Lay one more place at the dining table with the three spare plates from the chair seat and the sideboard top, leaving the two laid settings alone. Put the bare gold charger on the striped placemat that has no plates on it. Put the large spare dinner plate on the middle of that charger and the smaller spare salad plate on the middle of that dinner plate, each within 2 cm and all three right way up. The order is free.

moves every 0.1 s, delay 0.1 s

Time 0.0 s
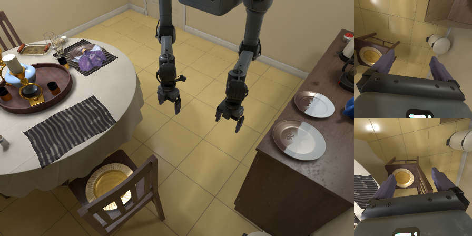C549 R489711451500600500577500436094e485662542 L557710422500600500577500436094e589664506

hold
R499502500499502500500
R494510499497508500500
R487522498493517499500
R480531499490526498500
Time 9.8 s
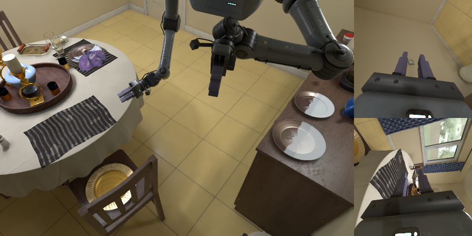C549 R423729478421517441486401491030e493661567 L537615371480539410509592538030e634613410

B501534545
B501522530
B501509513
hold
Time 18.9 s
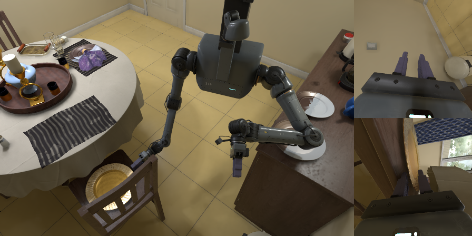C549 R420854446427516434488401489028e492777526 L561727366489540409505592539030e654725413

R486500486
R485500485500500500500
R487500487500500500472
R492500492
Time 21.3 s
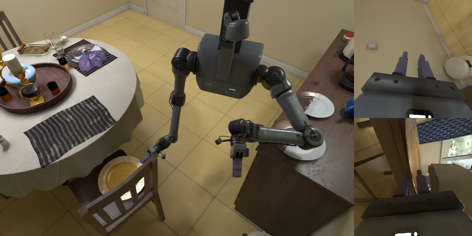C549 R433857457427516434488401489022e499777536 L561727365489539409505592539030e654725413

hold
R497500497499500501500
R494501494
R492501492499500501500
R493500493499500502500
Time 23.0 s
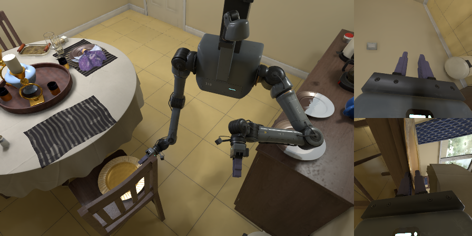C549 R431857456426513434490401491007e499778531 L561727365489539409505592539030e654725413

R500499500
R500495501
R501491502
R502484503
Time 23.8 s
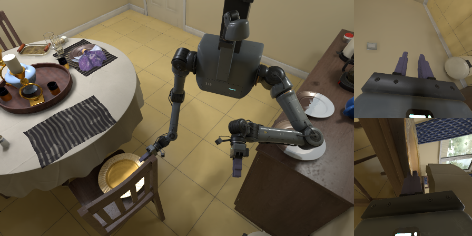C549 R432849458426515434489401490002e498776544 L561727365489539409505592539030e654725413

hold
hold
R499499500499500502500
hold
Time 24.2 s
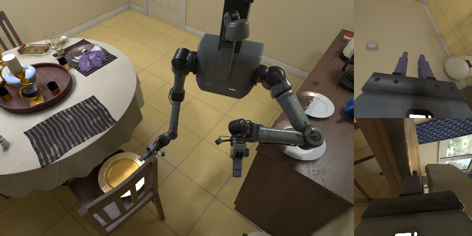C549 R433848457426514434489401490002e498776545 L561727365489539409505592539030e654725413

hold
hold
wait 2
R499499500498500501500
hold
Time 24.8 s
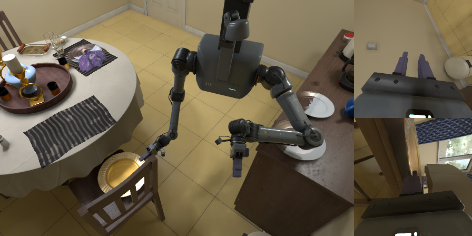C549 R432848458426513434490401491002e498776544 L561727365489539409505592539030e654725413

R500499500
hold
hold
R505498504
R511497508e502497510
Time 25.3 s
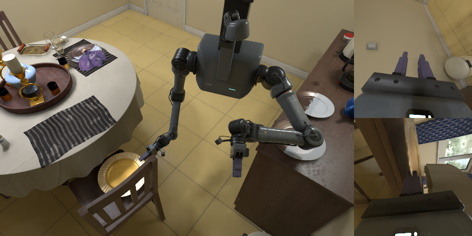C549 R433848458426513434490401491002e499776545 L561727365489539409505592539030e654725413

R522497516
R531496523
R539494527
R542491528
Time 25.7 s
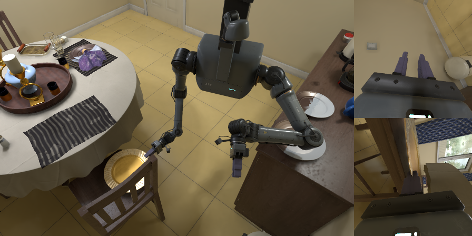C549 R444847466426513434490401491002e503775551 L561727365489539409505592539030e654725413

R541487528
R539482527
R538476525e512483532
R536471523e509481532
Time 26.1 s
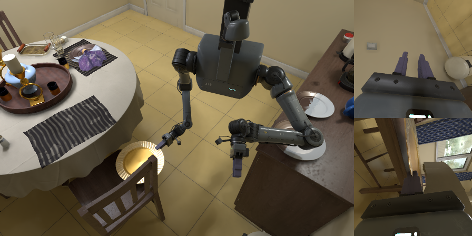C549 R464839479426513434490401491002e513767568 L561727365489539409505592539030e654725413

R532465518499501501500
R527460512499502501500
R519454503499504501500
R510451495499505501500
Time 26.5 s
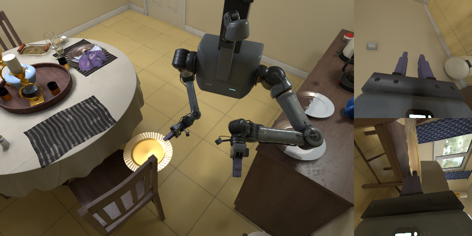C549 R476822485424514437489401491002e518759580 L561727365489539409505592539030e654725413

R501450487499507502500
R495450482498508502500e506500499
R494451480498508501500e506504493
R494452480499508501500
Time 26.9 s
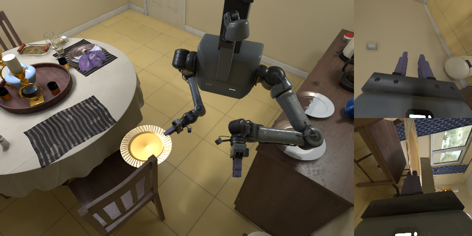C549 R476803479418514445489401492002e520757582 L561727365489539409505592539030e654725413

R494452480499508502500
R493451481499508502500
R489453482499508501500
R483455484499508501500e525508475
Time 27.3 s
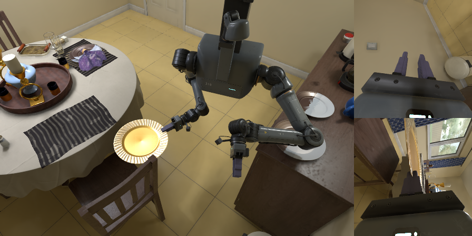C549 R473782471411514456488401493002e526760575 L561727365489539409505592539030e654725413

R470465490499507501500e517508477 L499500500
R458476498499506501500e498511481
R451487504499505501500e482512488
R448495508500504501500
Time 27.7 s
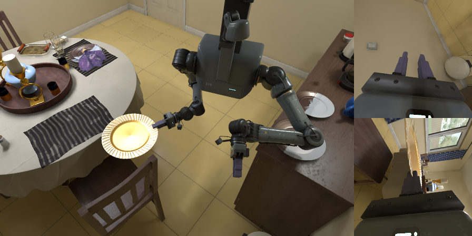C549 R455768468407515466486401495002e530766564 L561727365489539409505592539030e654725413

R448499509500503500500
R449500510500503500500
R448500510500503501500
R447500510500504501500e465506497
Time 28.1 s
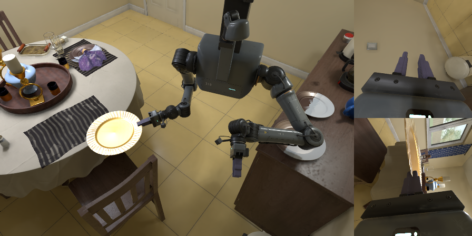C549 R433768472406517470484401495002e517769563 L561727365489539409505592539030e654725413

R447499509499504500500e464505497
R448500509499503500500e465502499
R448500510500503500500e465499500
R448500510500503500500e465498499
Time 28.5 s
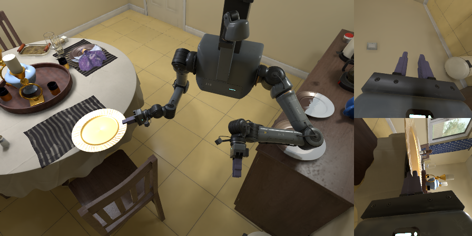C549 R410768477405519475481402496002e502771562 L561727365489539409505592539030e654725413

R448500510500503501500e466496499
R447500510500503501500e467495499
R447499510500504500500e468494498
R448500510500504500500e469493496
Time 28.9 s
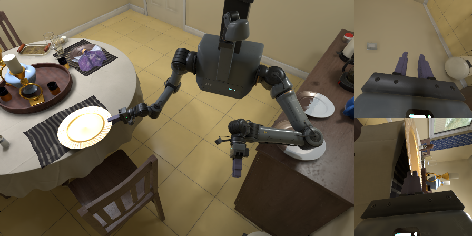C549 R390768480404520479480402496002e491770562 L561727365489539409505592539030e654725413

R449501509500503500500
R452503509500503500500
R461507508
R471512506500502501500
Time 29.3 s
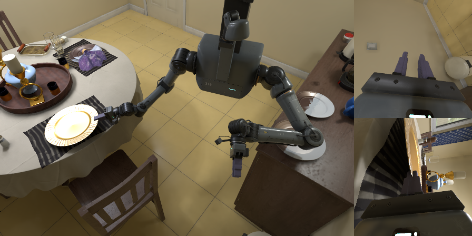C549 R369769484404522484478402497002e479767559 L561727365489539409505592539030e654725413

R483514504
R493512502e496499499
R499507500
hold
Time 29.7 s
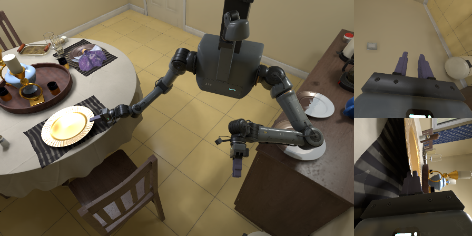C549 R362775485404522485478402497002e475767557 L561727365489539409505592539030e654725413

hold
hold
R499500500501500500540
R499500500501500500540
R499499500500500501540
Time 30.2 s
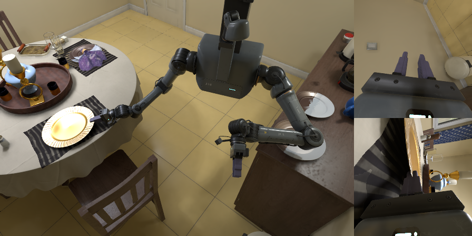C549 R362775485404523485477403496002e475766557 L561727365489539409505592539030e654725413

R500499500500500501540
R500500500500500501534
hold
hold
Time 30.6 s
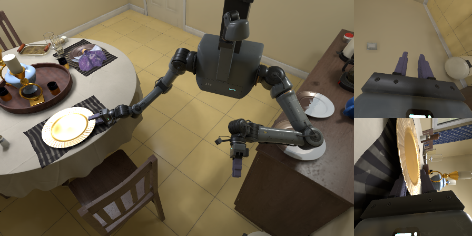C549 R362775485404522485478402496042e475767557 L561727365489539409505592539030e654725413

hold
R501500500500500498500
R501500501500500496500
R501500501501500493500
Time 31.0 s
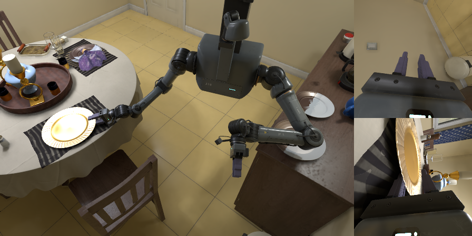C549 R362775486404525485476403496043e475766558 L561727365489539409505592539030e654725413

R502501501502500490500
R507500500502500491500
R514500502
R520494503e508499510
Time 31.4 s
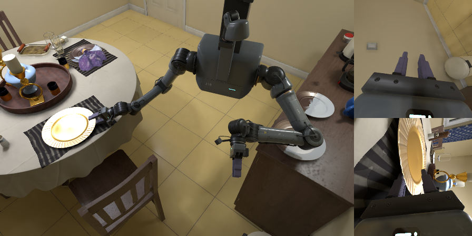C549 R366775486408536486465407494043e476766558 L561727365489539409505592539030e654725413

R523484504e506497511
R522472503e502496510
R522462503e498496508
R526457498500498500500e494496505
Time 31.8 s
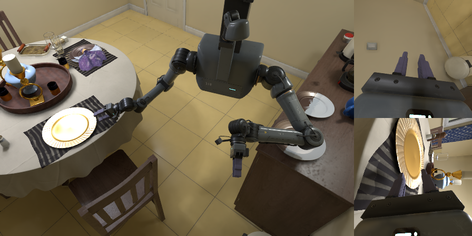C549 R376764487408536486465407494043e477765563 L561727365489539409505592539030e654725413

R531460489500496500500e490496501
R533469479499493500487e487497495
R534478469499490500500e488499490
R535484462500488501500e490502485
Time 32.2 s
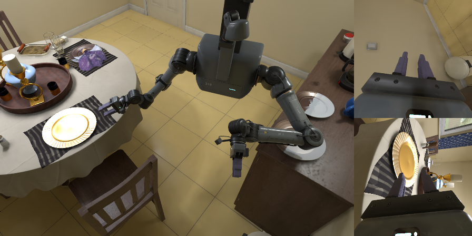C549 R388751481409536477465407492043e474764563 L561727365489539409505592539030e654725413

R535488459500487501500e493504481
R536490458499487501500e495506479
R536491458499487500500e497507477
R535491458499487500500e499507475
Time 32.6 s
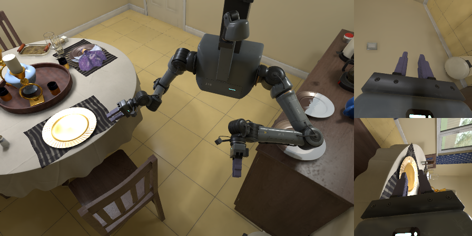C549 R406745461416534458469406485030e470766552 L561727365489539409505592539030e654725413

R536491458499487501500e500507475
R536491458499486501500e502506474
R536491459500486500500e501506473
R537491459500486500500e501505473
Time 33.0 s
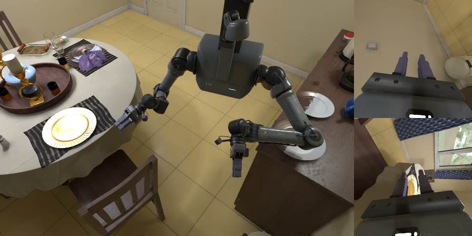C549 R422741442426533441473406480030e471769540 L561727365489539409505592539030e654725413

R537490459499487500500e502504475
R537491459499487501500e502502476
R537491459499486501500e502502478
R537491460499486500500e503502479
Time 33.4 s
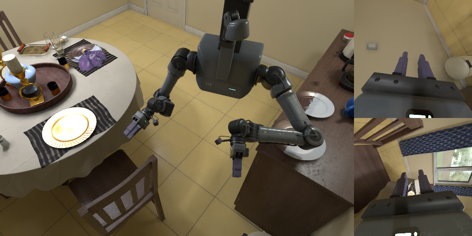C549 R438737424439532427479405476030e472771529 L561727365489539409505592539030e654725413

R537490460499486500500e506502479
R538491460499486500500e512502480
R539491460499486501500e520505478
R539491460499486501500e528506475
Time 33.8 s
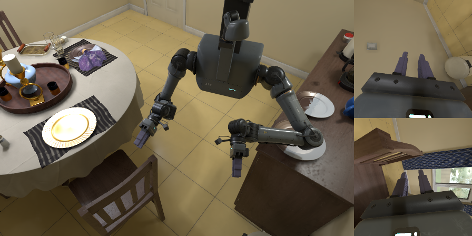C549 R452733408453531417484405474030e474771521 L561727365489539409505592539030e654725413

R539491460499486500500
R538491461499486500500
R538491461499486500500
R537492462499487500500
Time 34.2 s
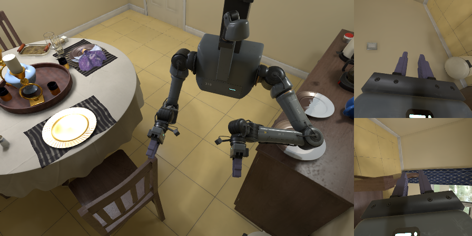C549 R470729388473529408491404472030e491773505 L561727365489539409505592539030e654725413

R535492463499488501500
R529493470500489501500
R519495480500492500500
R511498489
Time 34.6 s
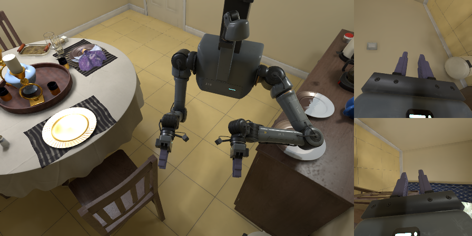C549 R483726375487529405496404472030e502771493 L561727365489539409505592539030e654725413

hold
R500501500500499500500
hold
hold
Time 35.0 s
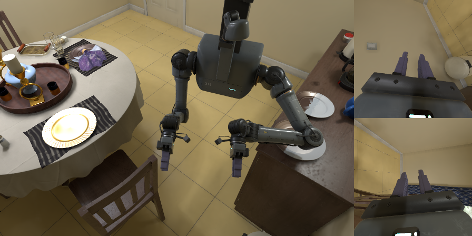C549 R484726374488529405497404472030e503770492 L561727365489539409505592539030e654725413

hold
B498499502
B493498508
R500500501 B486498518
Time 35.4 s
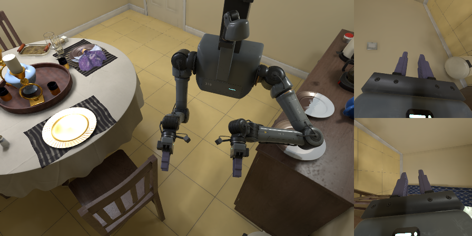C549 R485726374489528405497404472030e504770493 L562726366490539409504592539030e655725415

B478497528
B471495537
B464493546
B458492553
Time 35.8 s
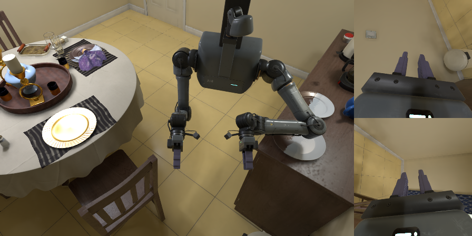C549 R503726378500529404500404471030e509770498 L581726379500539408500592539030e667725438

B453490560
B449489566
B445488571
B442488575
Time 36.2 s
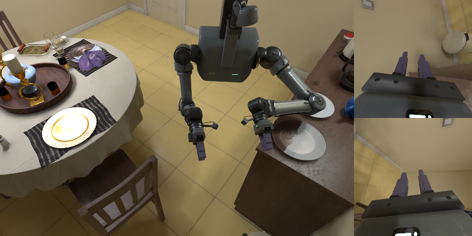C549 R535726391519529406506404472030e516770510 L610727407518539410492592539030e683725482

B440487577
B438486579
B438486579
B439487579
